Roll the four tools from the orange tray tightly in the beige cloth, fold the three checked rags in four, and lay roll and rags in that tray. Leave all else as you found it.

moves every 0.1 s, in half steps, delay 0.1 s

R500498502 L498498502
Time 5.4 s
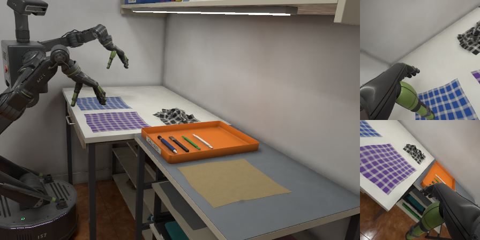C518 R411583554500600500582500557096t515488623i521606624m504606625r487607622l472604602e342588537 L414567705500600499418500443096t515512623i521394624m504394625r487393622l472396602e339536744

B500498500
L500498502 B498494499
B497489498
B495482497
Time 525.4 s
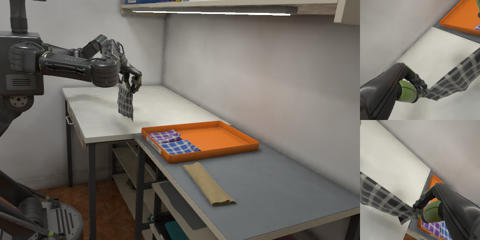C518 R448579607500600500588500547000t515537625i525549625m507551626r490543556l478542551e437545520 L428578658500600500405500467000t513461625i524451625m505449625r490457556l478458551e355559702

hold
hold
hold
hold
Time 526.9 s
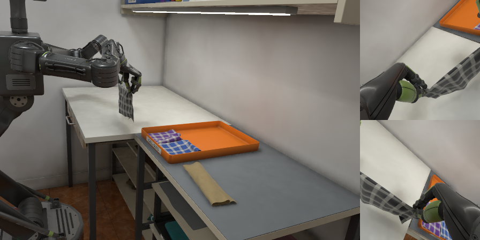C518 R447580607500600500588500547000t515537625i525549625m507551626r490543556l478542551e437545520 L427579658500600500405500468000t513461625i524451625m505449625r490457556l478458551e355559702

R480520500499500504500 L480520500498500502500
R495528505497500505500 L495530505496500507500
R514536511496500509500 L514534511496500509500
R532540515496500511500 L532540515496500511500
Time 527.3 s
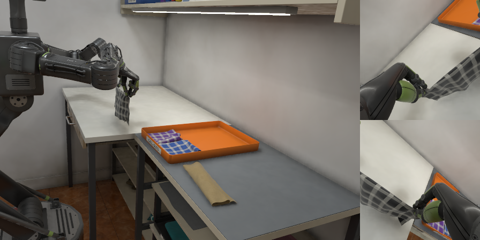C518 R446586608496600498588505547000t515537625i525549625m507551626r490543556l478542551e437548521 L425585659496600498406495467000t513461625i524451625m505449625r490457556l478458551e353562702

R541542517496500511500 L539544519494500511500
R543544518494500511500e503510523 L543544520494500511500
R543544518494500509500 L542544521496500511500
R543544520496500509500 L540546521496500509500
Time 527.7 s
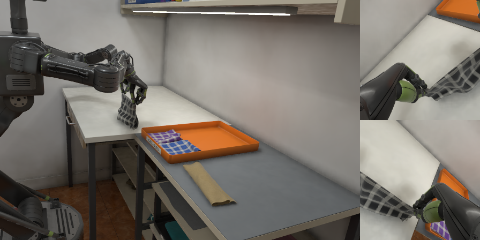C518 R454595612488599494587514547000t515538625i525549625m507551626r490543556l478542551e437551525 L433594662488599494406486468000t513461625i524451625m505449625r490457556l478458551e355564700

R543546520496500509500 L541546519496500509500
R543548518496500509500 L541548519496500509500
R541546517496500509500 L541546519496500509500e527502477
R539544517496500507500 L539544521496500507500
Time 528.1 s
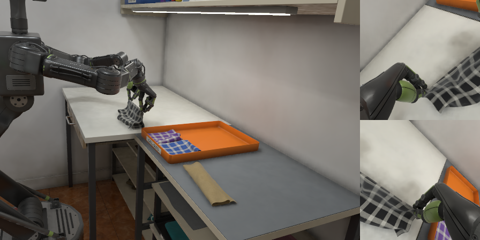C518 R464607617479597490586523546000t515538625i525549625m507551626r490543556l478542551e438555533 L443606667479597490408477469000t513461625i524451625m505449625r490457556l478458551e361567695

R537540516496500507500 L537540520496500507500
R534536513496500507500 L533540517496500507500
R532534511497500505500 L532536515499500506500
R528530510497500505500 L528530514499500506500
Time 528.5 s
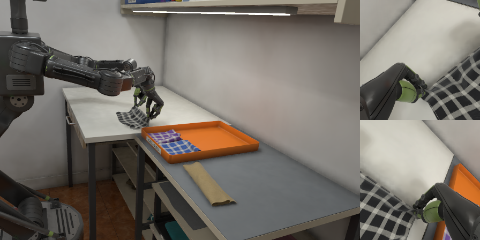C518 R471614620474596487584529546000t515538625i525549625m507551626r490543556l478542551e437557540 L450614670474596487409471469000t513461625i524451625m505449625r490457556l478458551e366567690

R523526509 L522524511499500504500
R515516507500500502500 L515516507500500502500
R509510504 L507510506
L502502502500500500500
